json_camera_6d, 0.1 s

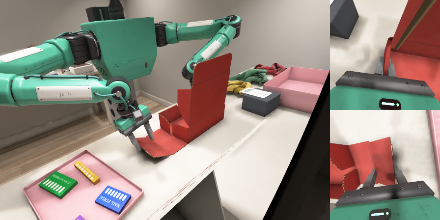R -72 112 597, 32 84 45, -71 52 -47, 51. L 221 -2 760, 49 87 -8, -75 37 -55, 9. Base. Camera 1184, -9 -88 -46
{"right": {"position": [-0.072, 0.112, 0.597], "rotation": [0.630, 0.164, -0.759, -0.708, 0.524, -0.473], "gripper": 0.051}, "left": {"position": [0.221, -0.002, 0.760], "rotation": [0.449, -0.327, -0.832, -0.747, 0.373, -0.550], "gripper": 0.009}, "base": [0.000, 0.000, 0.000]}

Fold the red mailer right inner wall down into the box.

{"right": {"position": [-0.068, 0.092, 0.600], "rotation": [0.625, 0.166, -0.763, -0.676, 0.604, -0.422], "gripper": 0.050}, "left": {"position": [0.221, 0.002, 0.762], "rotation": [0.448, -0.333, -0.829, -0.744, 0.376, -0.553], "gripper": 0.000}, "base": [0.000, 0.000, 0.000]}
